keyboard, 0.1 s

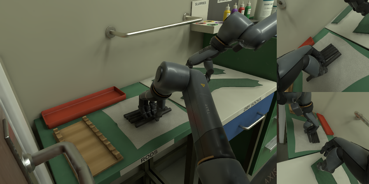R 201 323 647, 1 100 1, -97 1 23, 31, tips 17 23 123, 26 71 124, 6 71 125, -15 71 121. L 32 404 559, 0 100 -1, 52 0 -86, 10, tips 17 -34 123, 25 -61 124, 6 -60 124, -14 -58 121. Camera 425, -3 48 88, 100 7 0

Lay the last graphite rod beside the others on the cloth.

L> x1 thumb 0 4 1 index 0 -3 0 middle 0 -3 1 ring 0 -2 0
